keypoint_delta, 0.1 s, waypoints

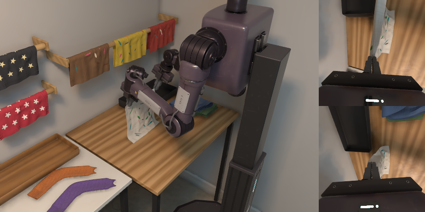R 4 805 1430, -35 93 8, 74 33 -58, 2. L -129 806 1260, -20 94 27, 75 33 -58, 2. Base. Camera 1822, 1 54 84, 100 -3 0

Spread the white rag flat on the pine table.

R484516513507503493501499498 L483516512503499500509503495 B499499500
